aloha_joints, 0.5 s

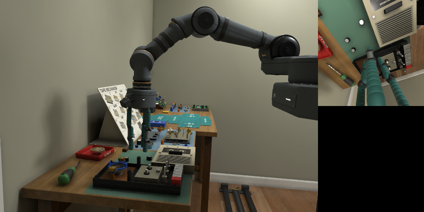R joints 65 -79 66 66 -15 55 70, 589 -30 89, 1 0 -100, -94 -33 -1, 45. Torso joints 852. Base. Camera 399 845 350, 14 -98 -13, -99 -15 3
[1.139, -1.382, 1.153, 1.147, -0.265, 0.968, 1.229, 0.35, 0.852, 0.000, 0.000, 0.000]

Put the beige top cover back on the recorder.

[1.225, -1.419, 1.073, 1.349, -0.217, 0.829, 0.264, 0.35, 0.852, 0.000, 0.000, 0.000]
